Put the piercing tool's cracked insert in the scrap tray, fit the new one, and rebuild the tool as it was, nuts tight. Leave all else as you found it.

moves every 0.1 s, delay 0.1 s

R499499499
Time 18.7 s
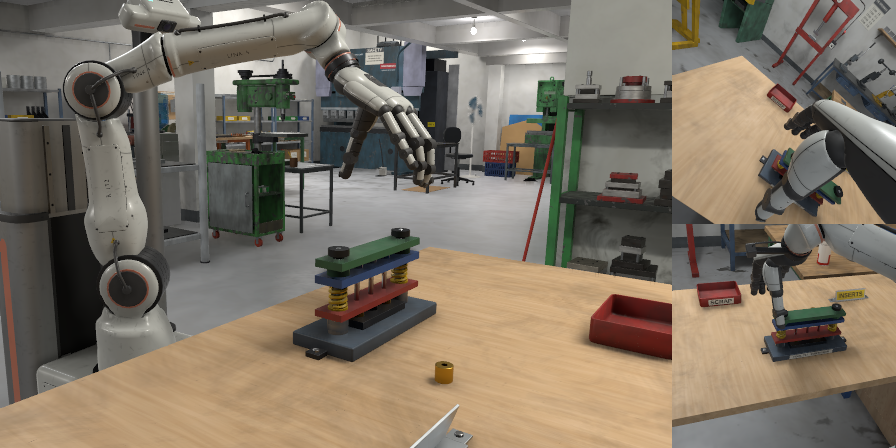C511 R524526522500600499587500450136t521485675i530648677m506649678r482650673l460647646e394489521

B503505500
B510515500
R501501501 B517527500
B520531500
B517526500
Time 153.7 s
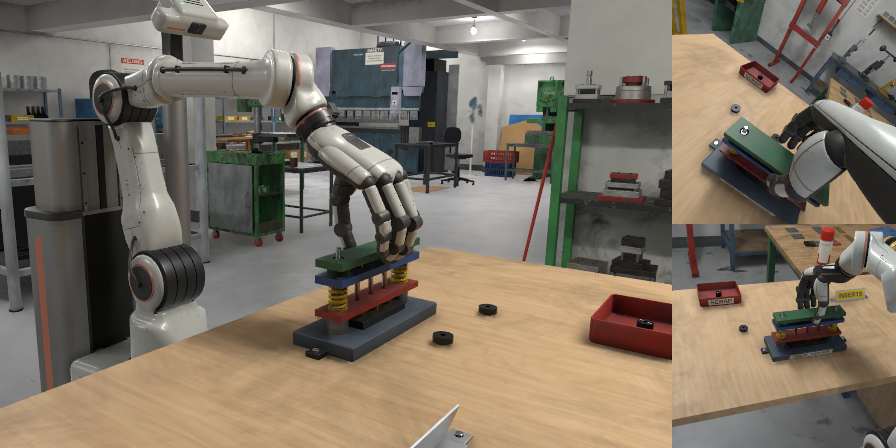C511 R517549477505600506587498450063t521524677i530608678m505608678r482609673l460612655e398493545

R500486500
hold
hold
hold
hold
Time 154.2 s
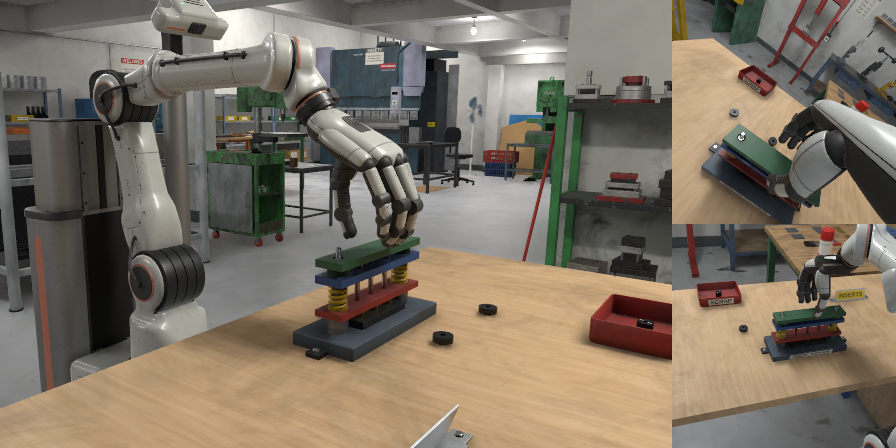C511 R517543477505600506587498450063t521524677i530608678m505608678r482609673l460612655e398492544

Rt500499500i500502501
Rt500491502i501512503m501506501r501492497l501498500
Rt500477502i502526502m501520502r501471482l504477495
Rt500468500i503529500m503532501r503449450l509451474
Rt500470497i503527497m503533499r503459437l509447443
Rm502522498r502480442l504468442
Ri501508498m501510498l501492458
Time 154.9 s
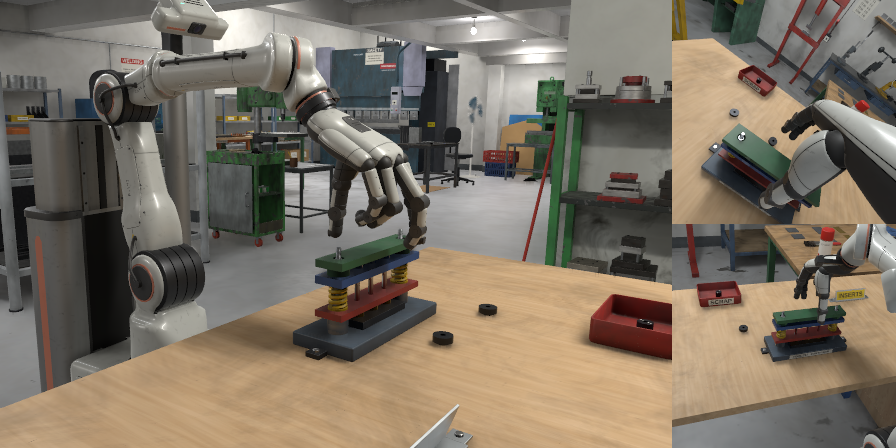C511 R517543477505600506587498450133t521489677i533644678m508644679r485557615l469555614e398492544

Rr501500488l500502483
Rr501500497
R501498499500499500500t500505501i500491501m500495500l501501497
R504497497499499500500t500511501i500488501m500489500
R508495495499499500500t500513501i500487500m500488500
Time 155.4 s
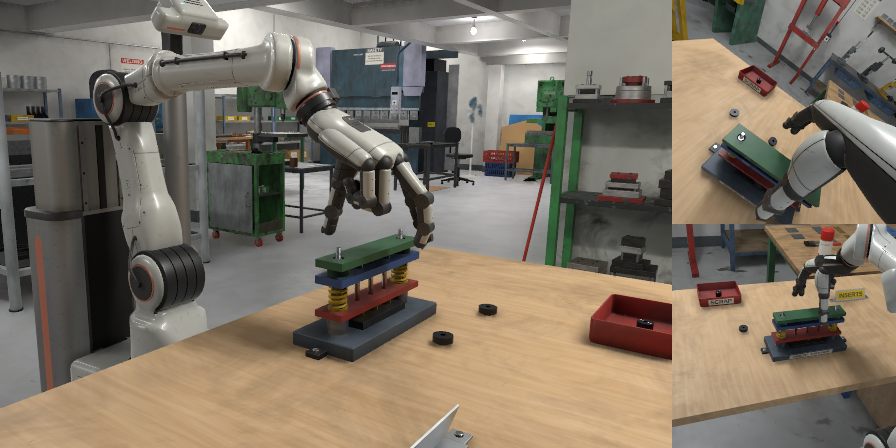C511 R517543476505600506587498451136t521486676i534646678m509648678r486557594l469555586e398492544

R511493494499498500500t500512500i500489500m500488500
R514490492499498500500t500511500i500488500m500488500
R517488490499498500500t500512500i500488500m500488500
R518488489498497500500t500513500i500489500m500488500
R519488489498497500500t500511500i500488500m500488500
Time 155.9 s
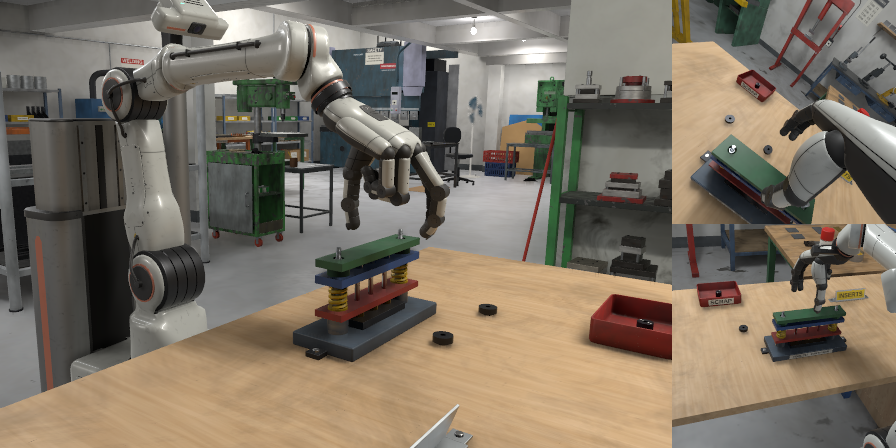C511 R524539473505600504589498454100t521506677i534625678m509628678r486557594l470556585e405490539

R520489489498497500500t500510500i500488500m500488500
R520491488498497500500t500510500i500488500m500488500
R520496488498497499500t500510500i500488500m500488500
R520502488498497499500t500509500i500488500m500488500
R518509489498497499500t500509500i500495500m500489500
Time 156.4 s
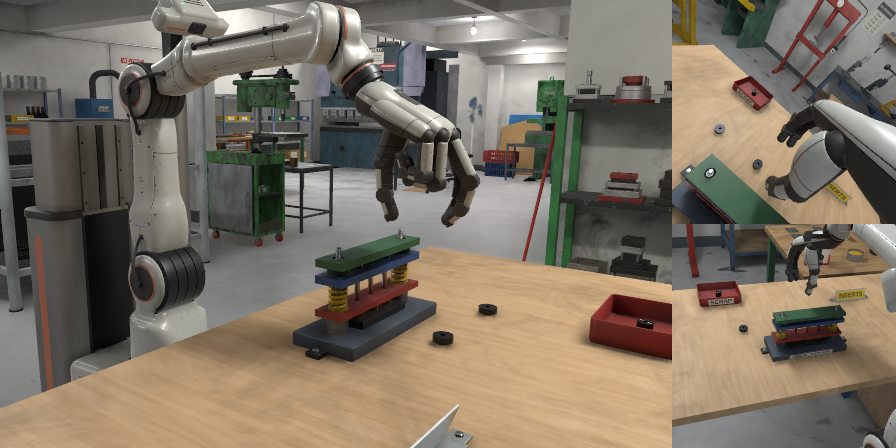C511 R535534466503600501591497459064t521522677i534607678m509609678r486557594l470556585e416489532

R515516492499498499500t500510500i500495500m500495500
R510521494499498500500t500499500i500499500m501500500
R506524496t501510498i499492499m500494499r500501498l500500498
R503525498499500499500t500501500i500499500m500498500r499500500l501500500
R500525499t501509499i499496499m499496499r500500499l500500499
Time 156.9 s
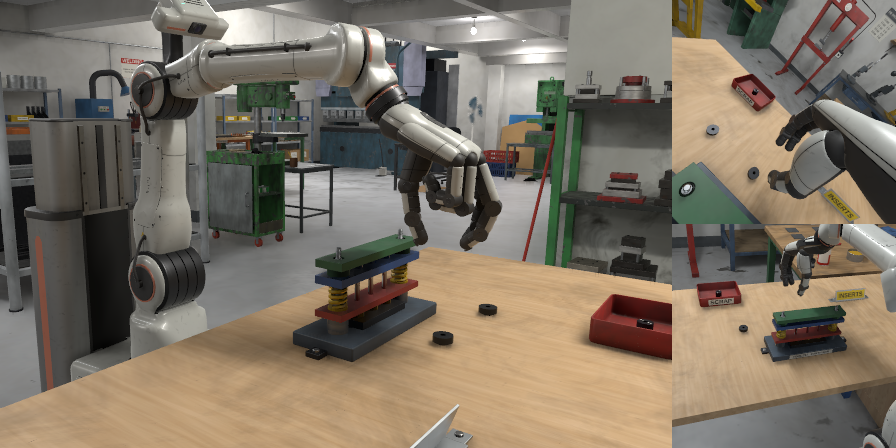C511 R543544462503600499593497463046t521531676i534598678m509600678r486557594l470556584e422489527

R499525500t502521495i499491498m500491497r500501496l500501497
R499526500t500499500i500502500m500501500r500500501l500500501
R499526500r500500502
R499525500r500500503l500500502
R500523500m500502501
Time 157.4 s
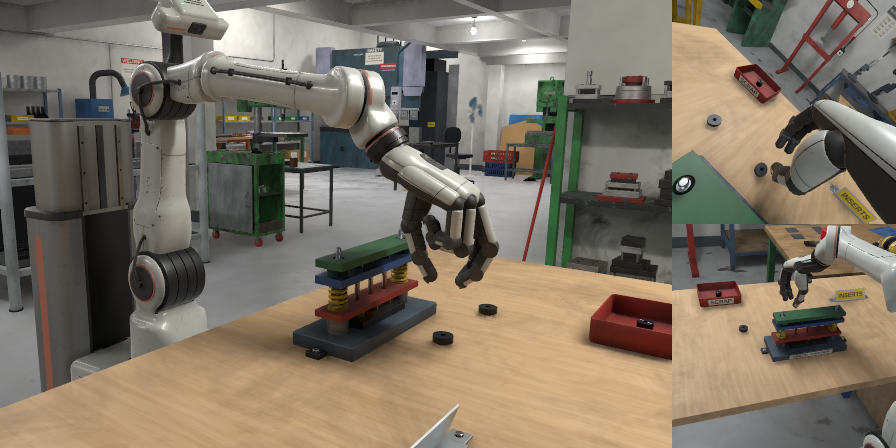C511 R543558462503600498593496463035t522540675i533595677m509596677r486557593l470556584e422489527

R500521500
R499516500l501499500
R499511500
R499506500
R499502500
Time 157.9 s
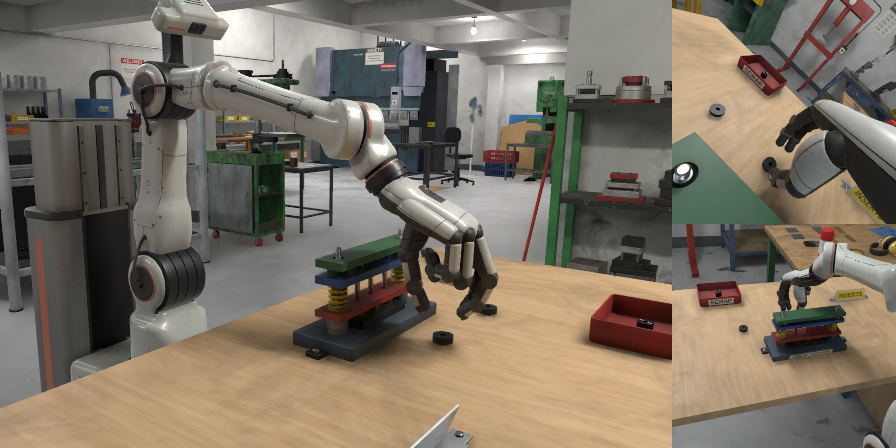C511 R543569462503600498593496463042t521535676i533598678m509598678r486557594l470555585e423489527

hold
hold
R499507500
R499515500
R499519500
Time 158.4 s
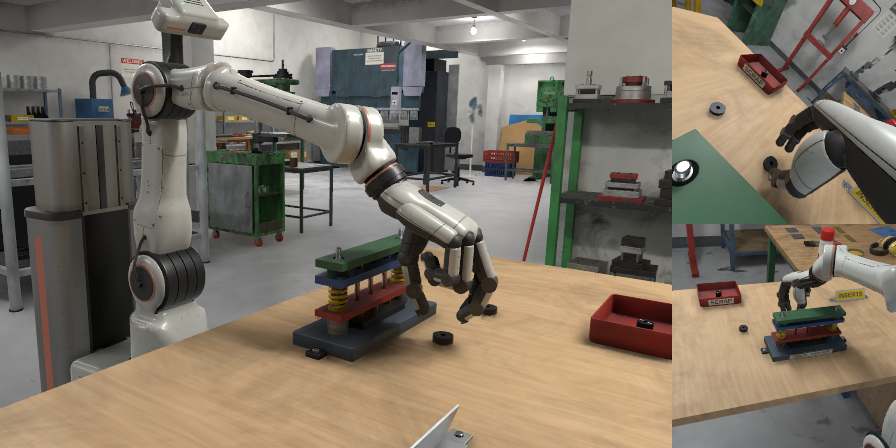C511 R543570462504600498593496463042t521534676i533598678m509598678r486557594l470555585e423489527

R499517500
R499514500
R499509500
R499504500
hold
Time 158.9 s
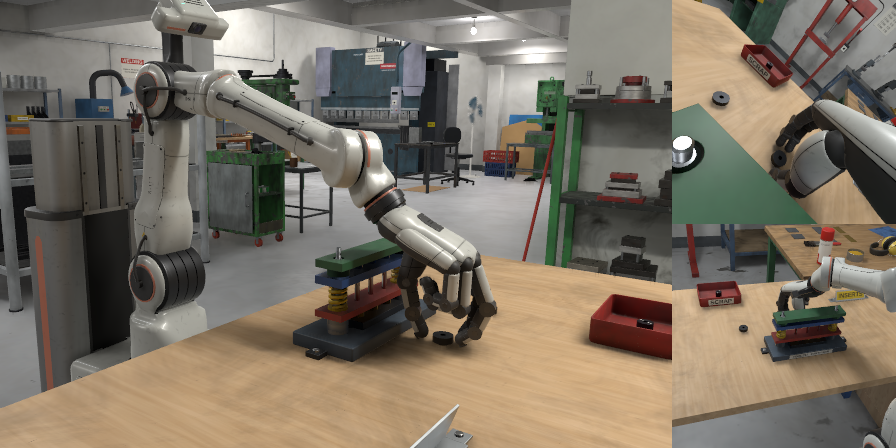C511 R543579462504600498593496463042t521535676i533598678m509598678r486557594l470555585e424489526

hold
Rt500504500i500496500m500494500
Rt500510500i500490500m500489500
Rt500511500i500489500m500488500
Rt500510500i500489500m500495500
Rt500498500i500496500
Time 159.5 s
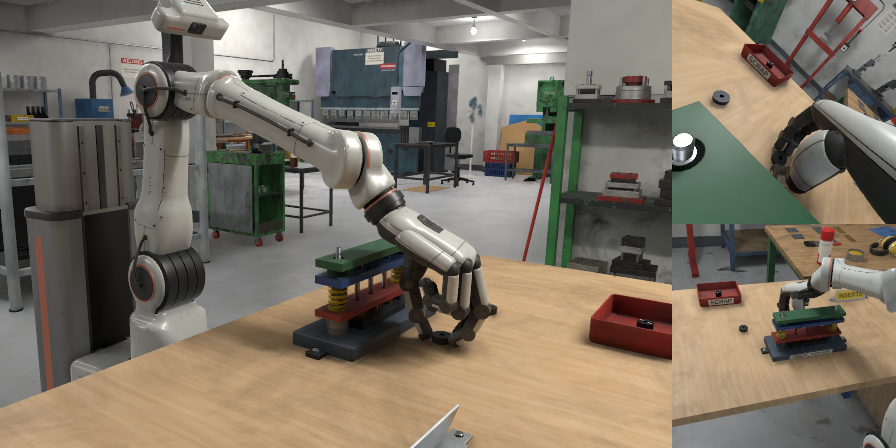C511 R543579462503600498593496463025t521542677i533588678m509588679r486557594l470555585e424489526

Rt500503499i500499500m500497499
Rt501512497i499496498m500492497r500500497l500501497
Rt502522494i498492497m499488496r500500496l501500496
R499496501t502525492i498490496m499488494r500500496l501501496
R500487501t502525492i498489496m499487494r500500496l501501496
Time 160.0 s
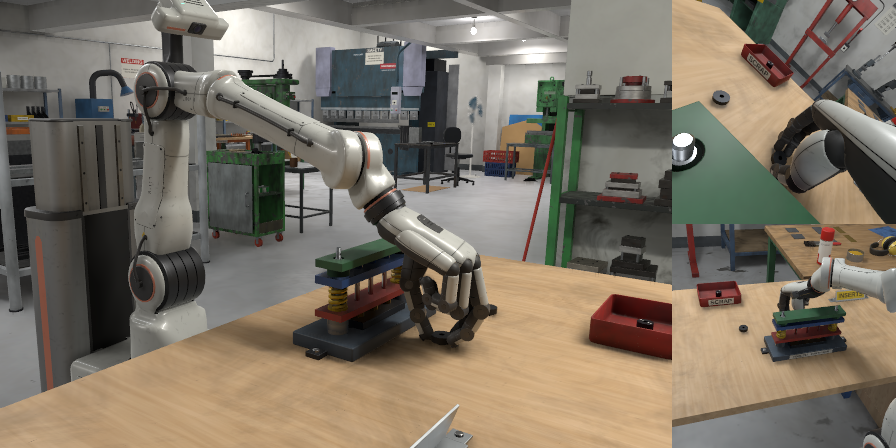C511 R542579462503600498593496463022t522543676i533586678m509587678r486557591l470556581e424489526

R499472500r499500496l501501496
R497459500m500487495r499500496
R492450499r500501496l500501497
R484449499r500501496l500501497
R475452498
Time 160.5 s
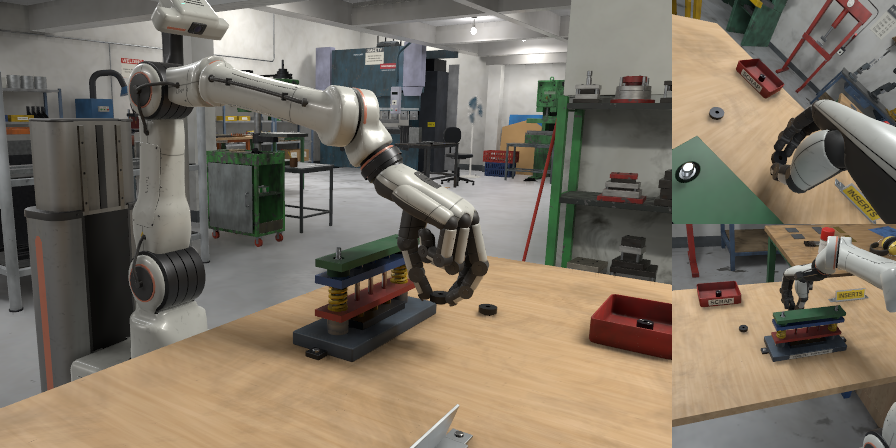C511 R539558462504600498593496463021t522544676i533586677m509587678r486558584l470558576e419489529

R466457497r499501496l500501497
R458465496
R453472496
R450477496r500502499l500501499
R449480496
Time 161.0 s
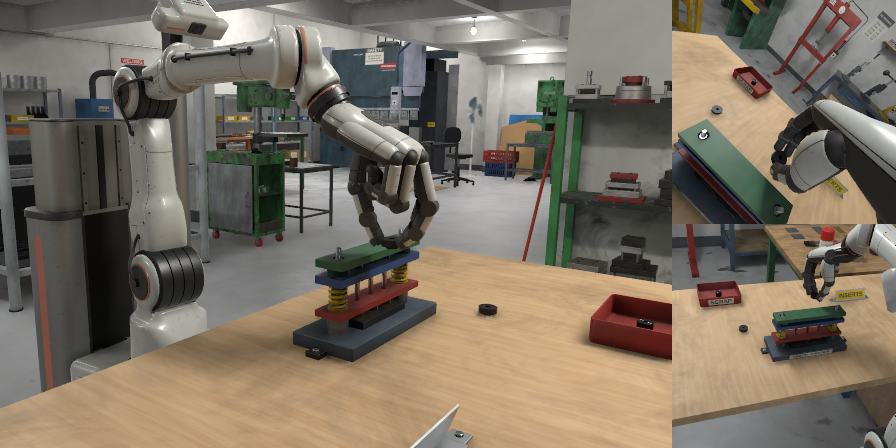C511 R520541460505600498593495463021t522544676i533586677m509587678r486558581l469559573e410490538

R456489496
R469504497r500502499
R484511498
hold
hold
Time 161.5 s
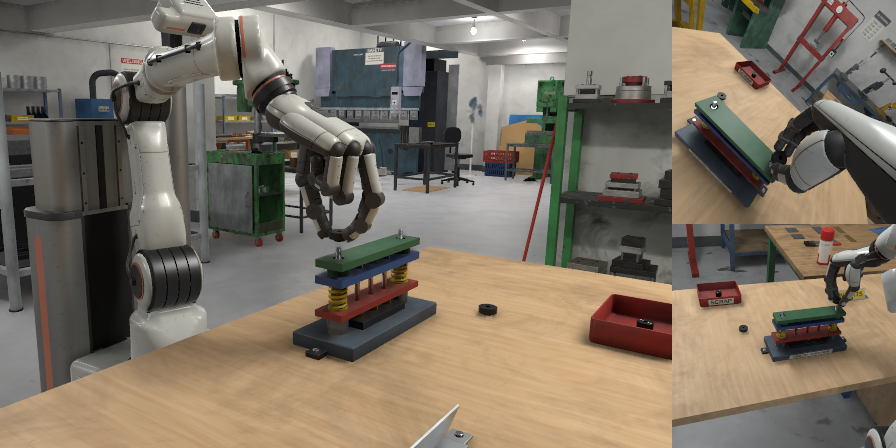C511 R503539458505600498593495463021t522544676i533586677m509587678r486561580l469559572e405492548

R499500500
hold
R499501499
R500503498
R500504498
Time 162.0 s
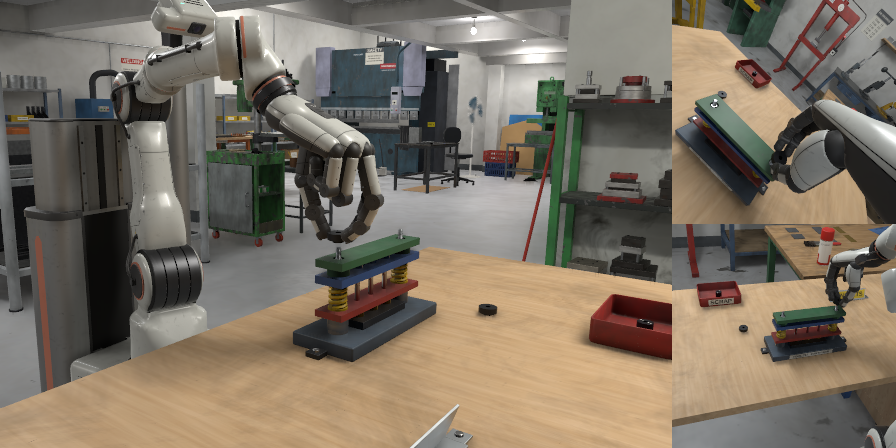C511 R503540458504600499593496463021t522544676i533586677m509587678r486561579l469559572e405492548

R500504499
R499504499
R499505500
R500505500
R500505500
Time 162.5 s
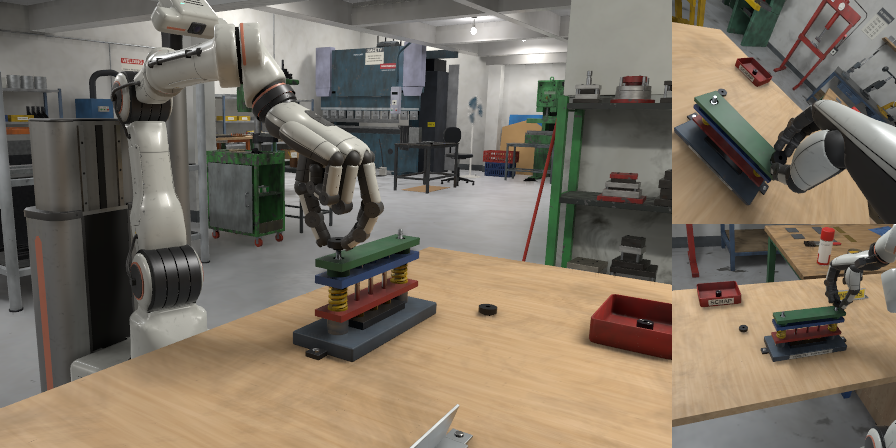C511 R503542458503600499593496463021t522544676i533586677m509587678r486561579l469559572e405492548

R500504500
R499504500
R499503499
R499502499t501523493
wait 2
Rt500512497i499494499m500493498
Rt501500500i500499500m500499500
Rt500499500i500501500m500501500
Rt500499500i500502500m500502500
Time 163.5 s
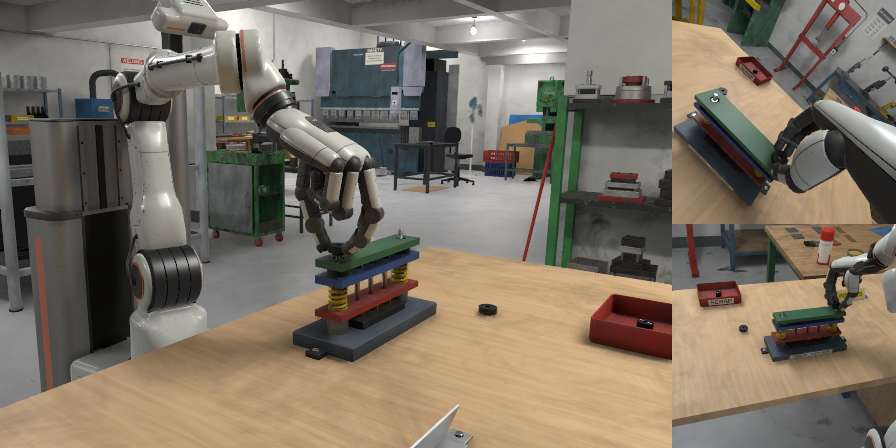C511 R503544458504600498593496463022t522543676i534587678m509587678r486561579l469559572e405492548

Rt500498500i500502500
Rt500498500i500502500m500503500
Rt499491500i500510500m500510500r500497504l501498504
Rt499490500i500514499m500512499r500496505l500498504
Ri500511500r500497509l501497508
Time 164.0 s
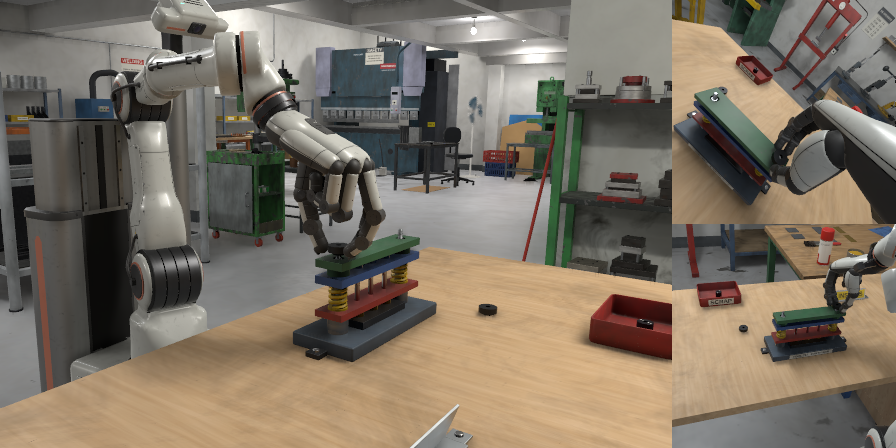C511 R503545458504600499593496463031t522539676i534591678m509592678r486561580l469559573e405492548

Rt500497500i500504500r500499505l500499505
Rm500501500r500500504l501500505
Rr500500503l500500502
R503501499502500505500l501500502
R510502497506500514500r500500503l500500502
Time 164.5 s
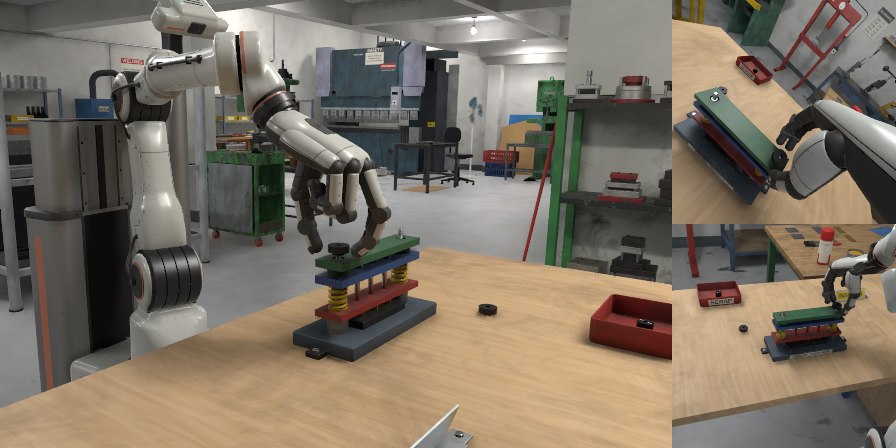C511 R503545458503600499593497463049t521531676i534601678m509602678r486557590l469556581e406491546

R513504495507500516500r500500503
R511503496504500509500r500500503l500499502
R509501500l501499501
R513500505l501499501
R517500505t501504500
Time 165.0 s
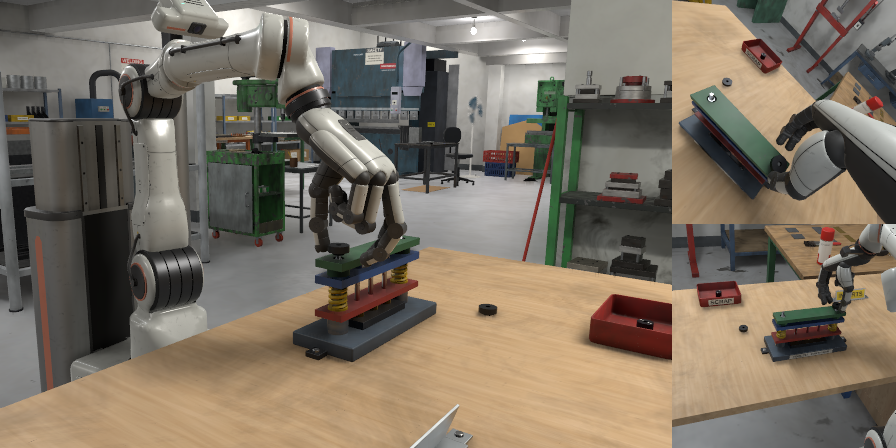C511 R507546457486599506592515463052t521528677i534601678m509602678r486557594l469556584e413489536

R519499502t502508499
R517499496t501513499
R515500488t498516498
R508500482499499500500t494516498
R500500479t491512498
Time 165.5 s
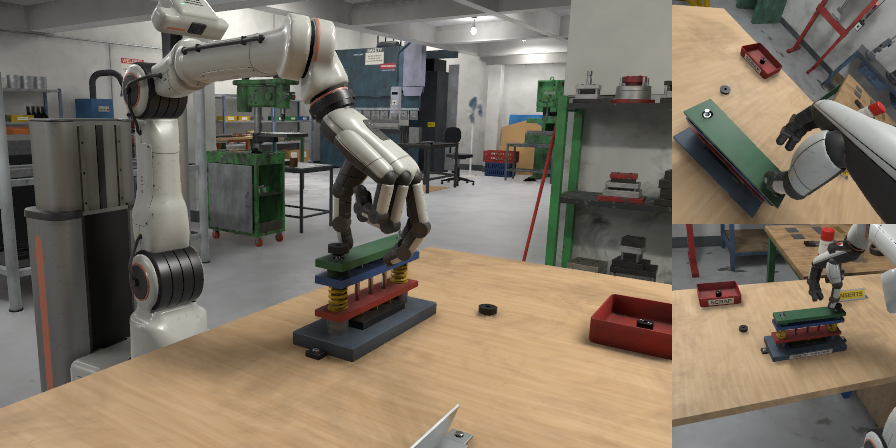C511 R516546456486599506592515463050t530530677i534601678m509602678r486557594l470555584e418489530

R490501481t488506499
R484501489t493498500
R481500498t500493501
R483499507t502491501
R488499513t504490501
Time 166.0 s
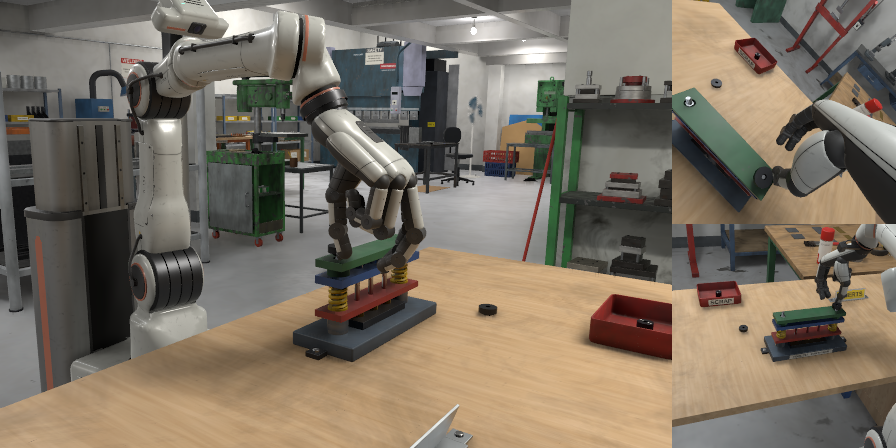C511 R511546450486599506592515464041t518539675i534601678m509602678r486557594l470555584e418489530

R494500517t506490502
R501500519t509492502
R508500517t511498501
R514500511t510504500
R517499504t507508500
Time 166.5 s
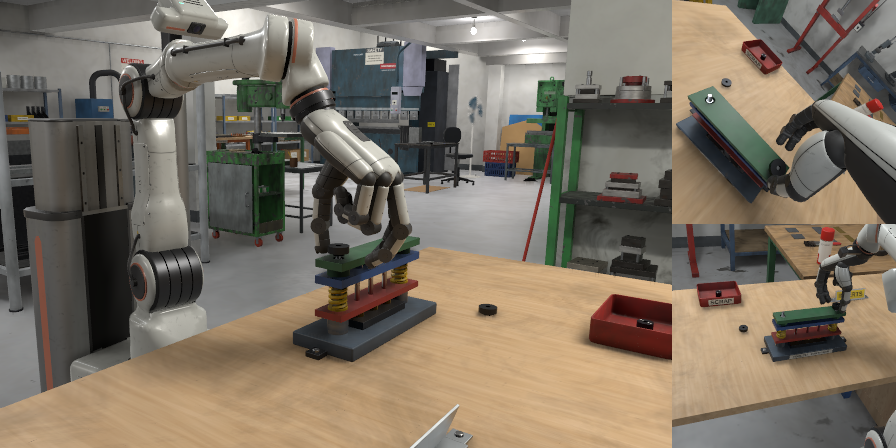C511 R509546457486599505592515464058t520522677i534601678m509602678r486557594l470555584e413489535

R517499496t503510499
R515500489t499512499
R509500484t495512499
R501500480t492509499
R491500481t489506499
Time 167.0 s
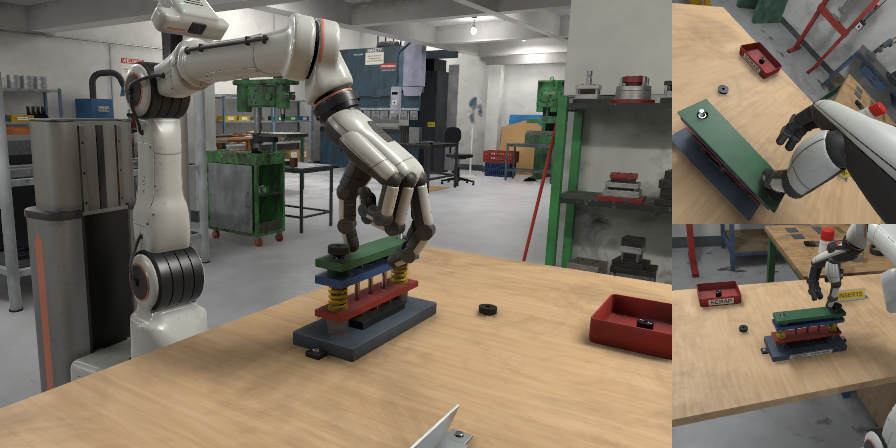C511 R516546455486599506592515463049t533531677i534601678m509602678r486557594l470555584e418489530

R483501487t488499499
R480500497t490495500
R482500507t493491501
R487500514t497489502
R494500517t502489502
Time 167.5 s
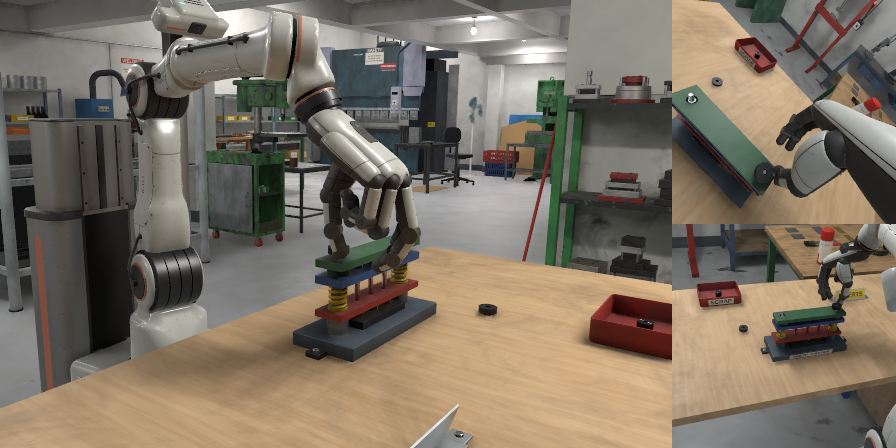C511 R509546451486599505592515464040t516540675i534601678m509602678r486557594l470555584e417489531

R501500518t505491502
R508500516t509496501
R513500511t511501501
R517500505t511507500
R518500497t508512500
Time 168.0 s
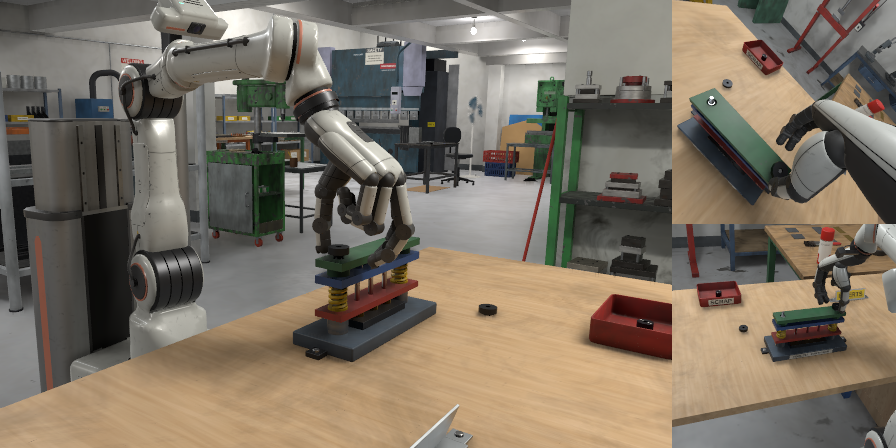C511 R510547458486599505592515464061t517519677i534601678m509602678r486557594l470555584e414489534

R516500489t503516499
R510500483t498517498
R501500479t493514498
R492500480t490509499
R484500486t489501500
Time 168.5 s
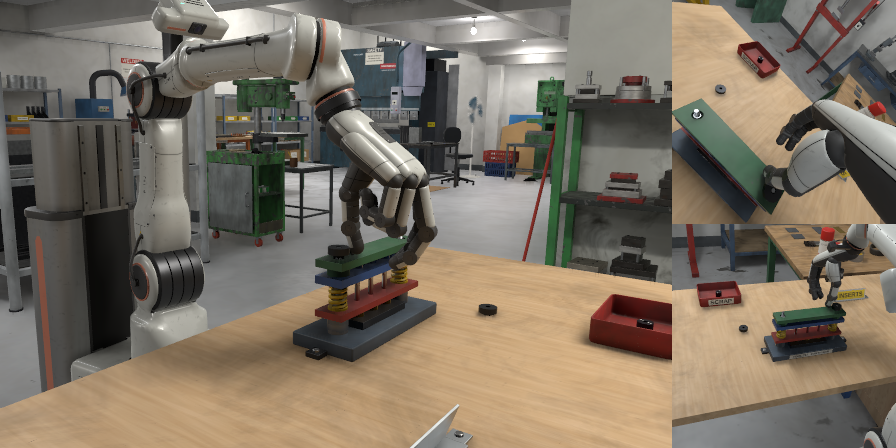C511 R516547453486599506592515463043t531537676i534601678m509602678r486557594l470555584e419489529

R481500497t492497500
R482500507t494493501
R487500514t497491501
R494500518t501488502
R498500516t506489502
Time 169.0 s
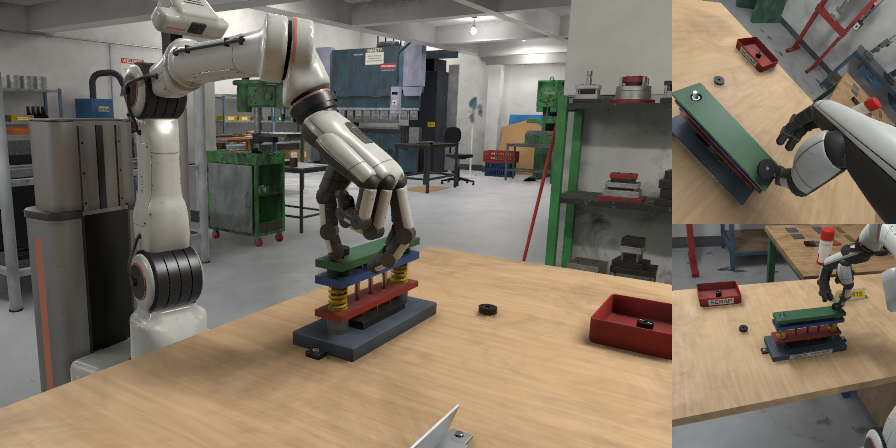C511 R508547452486599505592515464040t514540675i534601678m509602678r486557594l470555584e416489533

Rt510493501
R501499504t512499501
Rt510502500
Rt508505500
Rt506507500
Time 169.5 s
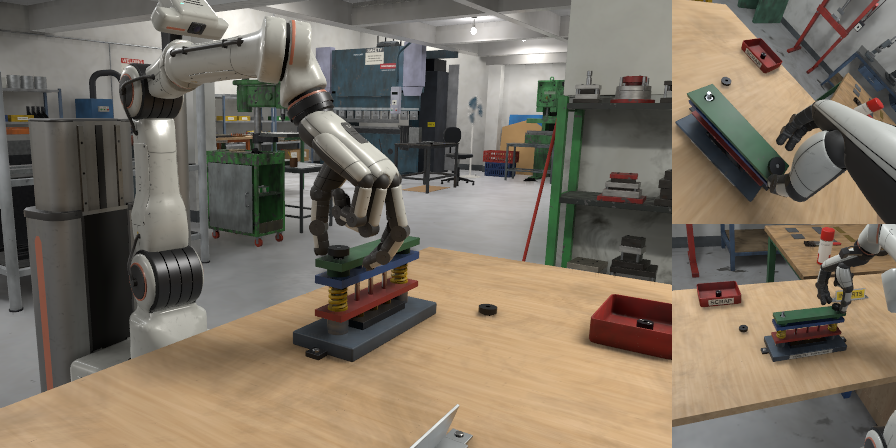C511 R507547456486599505592515464056t521524677i534601678m509602678r486557594l470555584e413489535

Rt504508499
R506499504t503509499
R511499508t502510499
R515500507t501512499
R518499501t500514499
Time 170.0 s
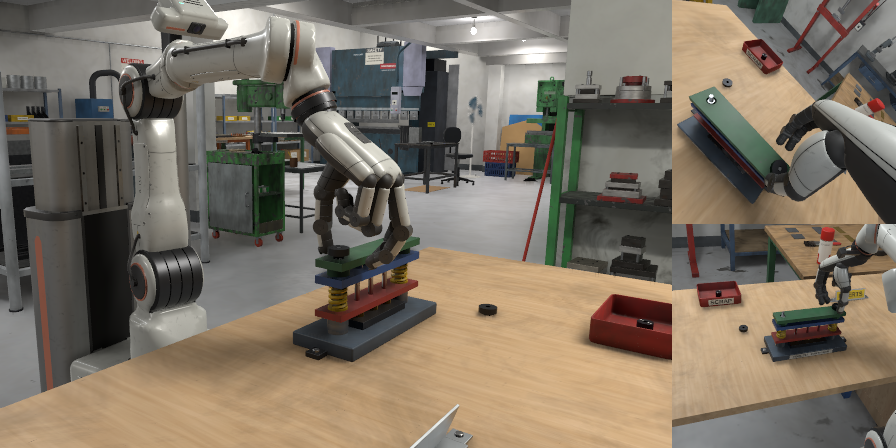C511 R509547458486599505592515464056t525524677i534601678m509602678r486557594l470555584e413489535

R517499493t497514498
R513500486t494512498
R506500482t492507498
R498500480t491501500
R489500485t494497500
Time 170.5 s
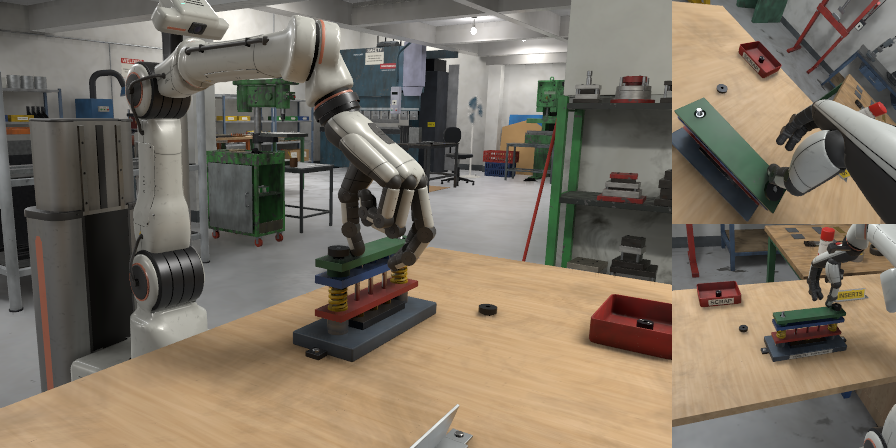C511 R516547453486599505592515464040t523540675i534601678m509602678r486557594l470555584e419489529

R484500492t499493501
R483500501t501491501
R484500509t502490502
R489500515t503488502
R495500519t506489502
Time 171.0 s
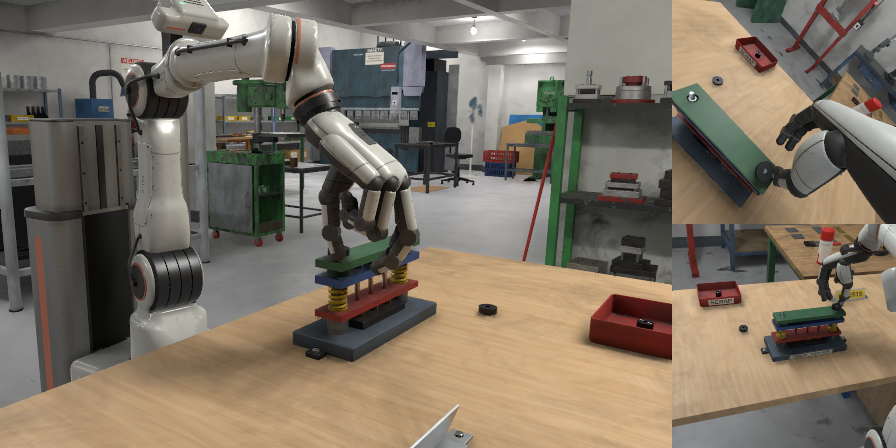C511 R508547451486599505592515464045t516535676i534601678m509602678r486557594l470555584e415489533

R504500519t509494501
R509500516t509500500
R504499512t508504500
R495498509t505508500
R491497505500497498500t501507500
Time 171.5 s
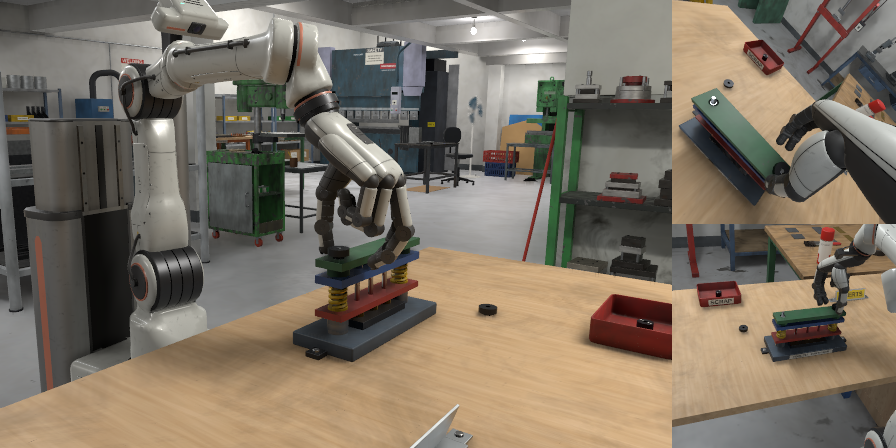C511 R509547459486599505592515464055t525525677i534601678m509602678r486557594l470555584e412489536

R493498501499492497500t497505499
R494498498499487495500t496502499
R493498498499483494500
R492497497499481493500t498500500
R493497497499481492500
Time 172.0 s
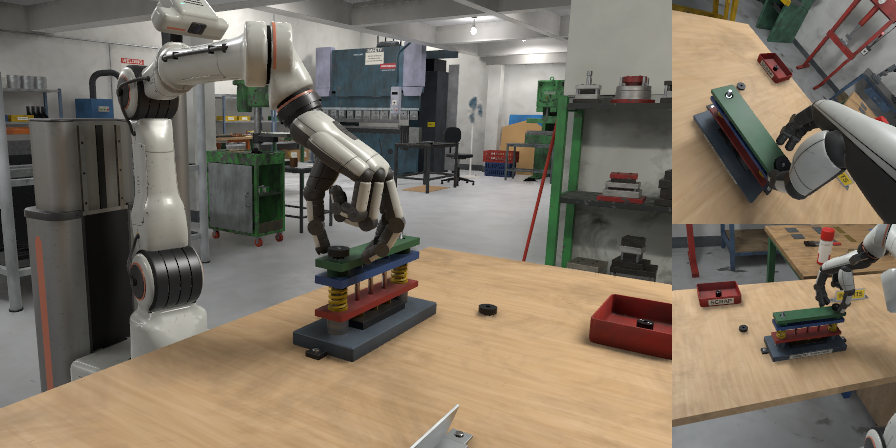C511 R506546459492600501598508481049t522531676i534601678m509602678r486557594l470555584e411490539

R494498497500484493500
R495498498500488495500i500499500
R497499498500493498500
hold
R499500500501500500500
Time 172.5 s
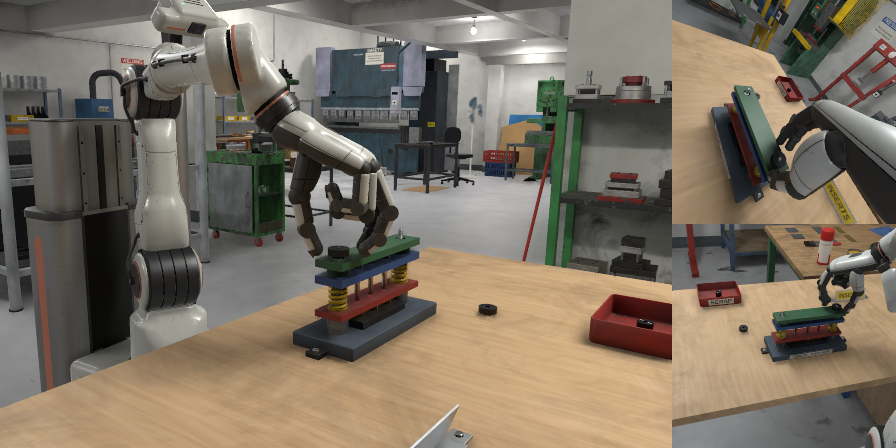C511 R503545458503600500600497507049t521531676i534601678m509602678r486557594l470555584e414489538

hold
hold
R508501497500500504500
R516502496499500507500
R514503503
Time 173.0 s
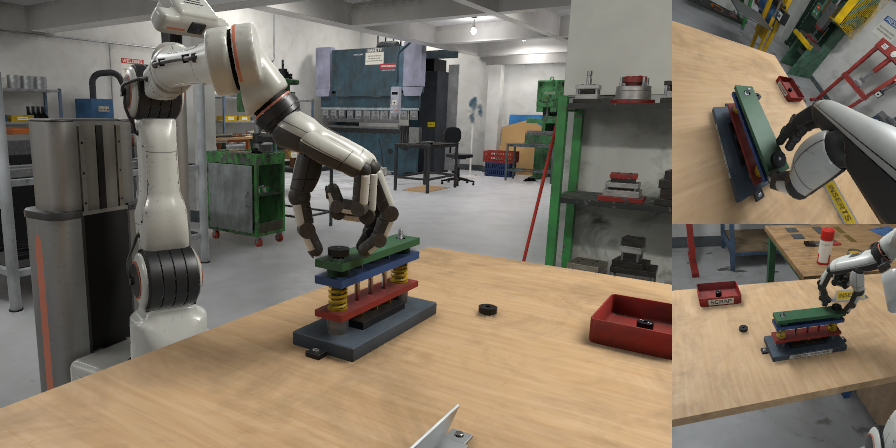C511 R504545457501600500600499507049t521531676i534601678m509602678r486557594l470555584e414489536

R507500511500500501500
R504500512t501506500
R504500510t503508499
R498499510t504511499
R492498508t504514499
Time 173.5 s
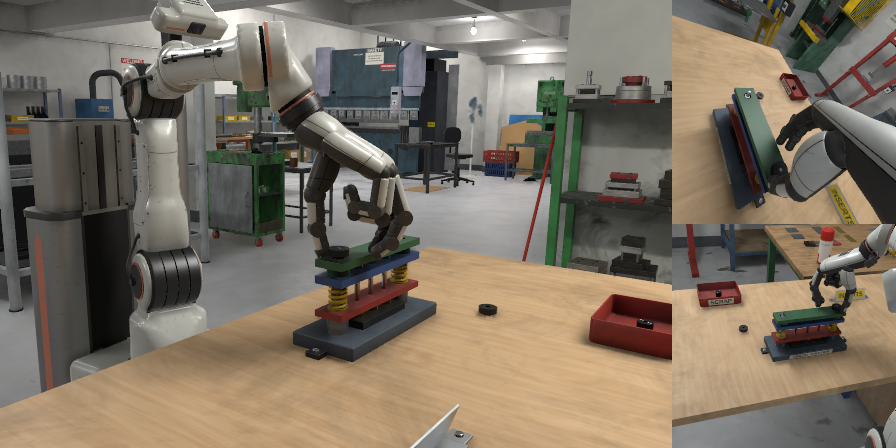C511 R508546461496600500600504507058t519523677i534601678m509602678r486557594l470555584e415489535

R489497500500500498500t503512499
R489497493501500496500t501509499i501495499
R490498490501499496500i500491499
R492499489500499496500i500497499
R496500493500500498500t499497500i500499500
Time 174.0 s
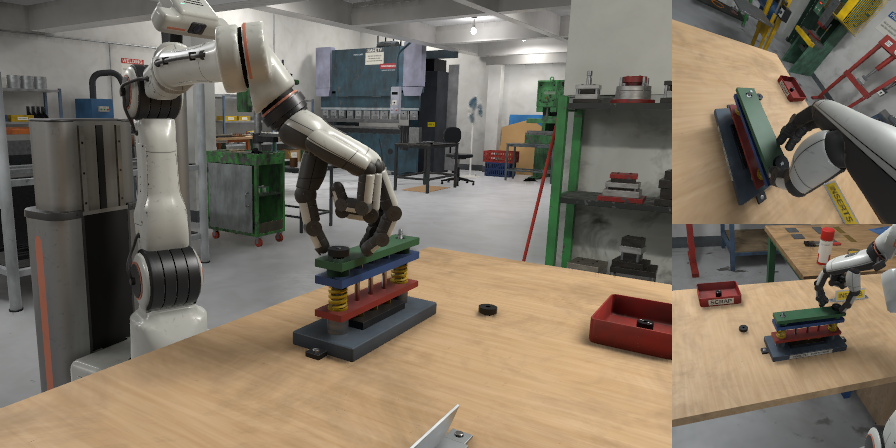C511 R504545459502600500600498507042t523538676i534601678m509602678r486557594l470555584e414489538

Rt498495500i500501500
Rt498494501
hold
Rt500501500i500498500m500498500
Rt500508500i500492500m500492500
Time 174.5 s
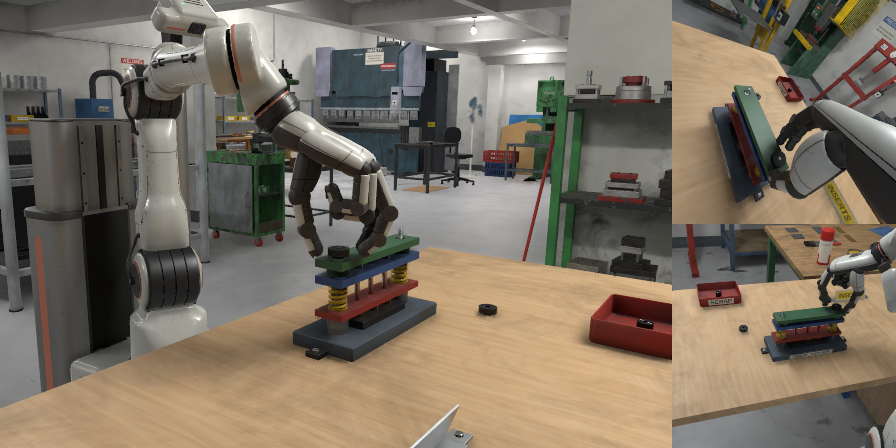C511 R503545458503600500600497507048t521532677i534601678m509601678r486557594l470555584e414489538

Rt500513500i500489500m500489500
Ri500489500m500488500
Ri500489500m500489500
Rt501509497i499498499m500498498r500500498l500500499
Rt503526491i498493496m499494495r500500496l500501497
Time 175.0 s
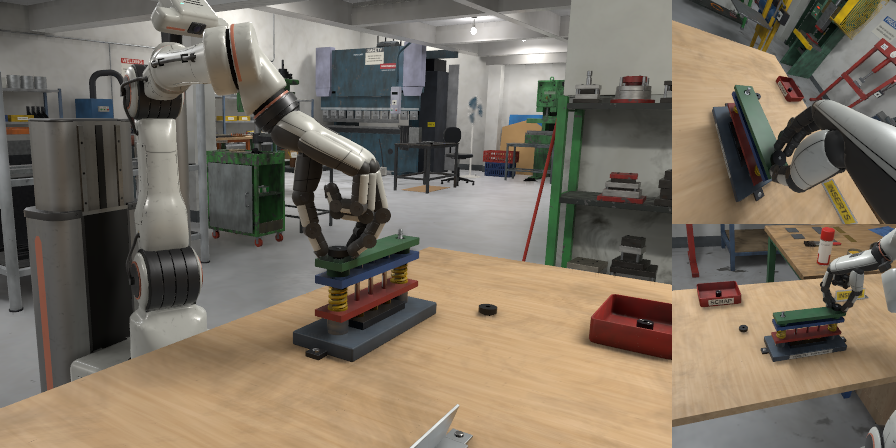C511 R503545458503600500600497507025t521541677i534587678m509587678r486557594l470555584e414489538

Rt505543482i497485493m499486492l501501496
R501499501500501500500t505546479i497481492m499484492r500500496l501501496
R501500501500507499500t505546479i497478492m499482492r500500496l501501496
R501501502501514499500r500500496
R501501502501518500500t505545480i497477492m499482493r500501496l500501497
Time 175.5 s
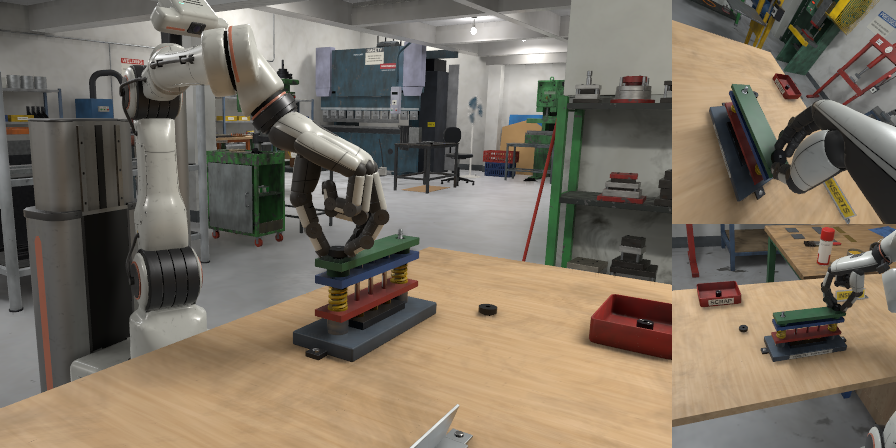C511 R502545458503600500600497497020t521545675i533588677m508586675r486557587l470557578e412490541

R502501502500518500500r499501496l500501497
R502502502500518500500r499501496l500501497
R501502502500518500500
R501502502500518500500r500501497l500501497
R501502501500518500500
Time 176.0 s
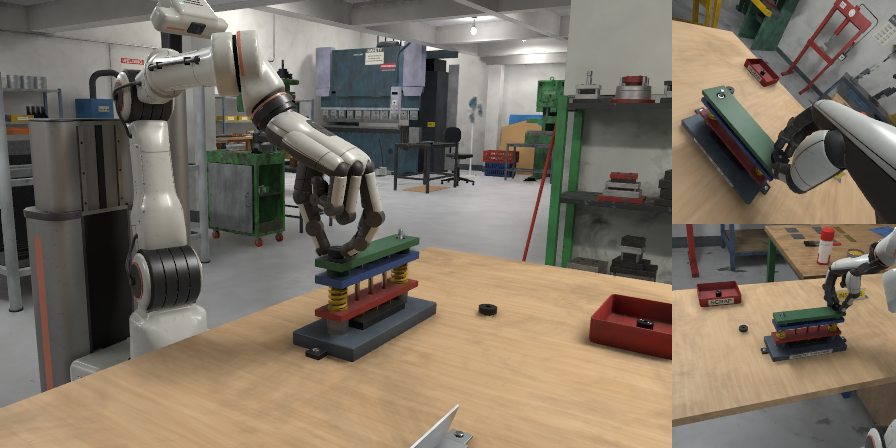C511 R503545458503600499594497467020t521545676i534587677m508586676r486558582l469558575e406491546

R501503501500518500500
R501503501500518501500r499502499
R501503501500518501500
R501503501500518500500
R501503500501518500500
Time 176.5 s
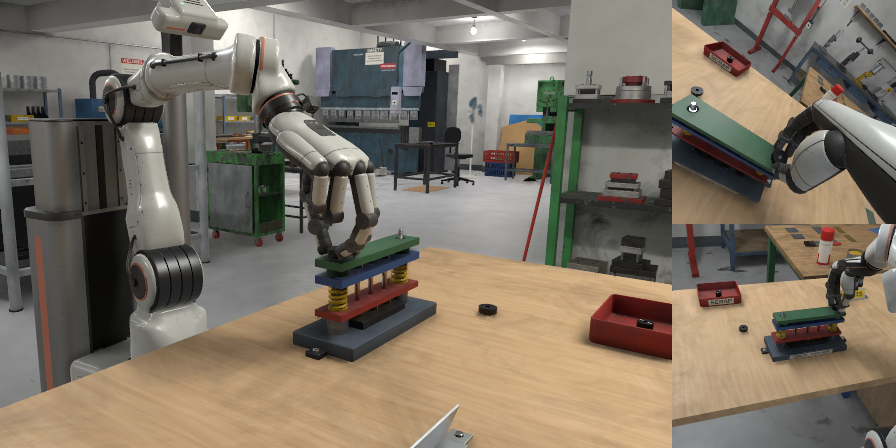C511 R503545458502600498578497438020t520545676i534587677m508586676r485560580l469559573e400493549

R500503500501518501500
R500503500500519501500
R501503500500519501500
R500503499500518501500t512544480r500501499
R500503498500518501500
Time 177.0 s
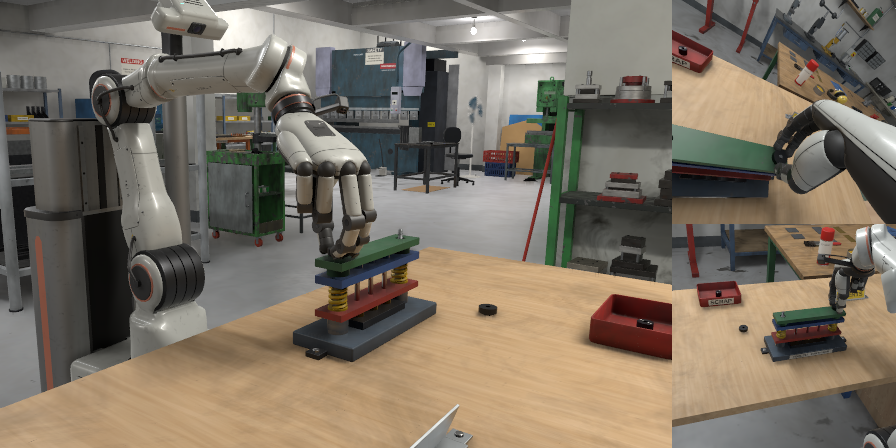C511 R503545459502600497550497414018t515547675i535586677m507586676r485560580l469559572e396493545

R499503498500518501500
R499502498501518501500
R499502498501519501500t515544480i494478491m500481491
R499502498500518501500
R499502498500511501500
